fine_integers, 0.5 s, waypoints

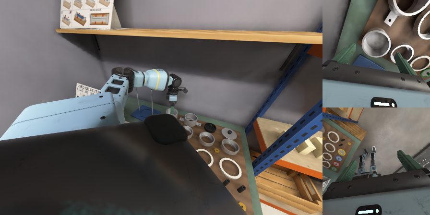R 431 -259 483, 0 -1 -100, 0 -100 1, 110. L 430 602 111, 0 0 -100, -51 -86 0, 106. Base. Head 64 38. Camera 86 78 597, 34 71 -62, 90 -44 0
43107,-25900,48333,31359,41,52,11000,42987,60236,11099,-30302,8263,18,10600,0,0,0,11181,6640

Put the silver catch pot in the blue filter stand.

43128,-25885,48340,31358,42,46,11000,43197,60249,7935,-30402,8284,-84,10600,4,-2,0,11164,6644
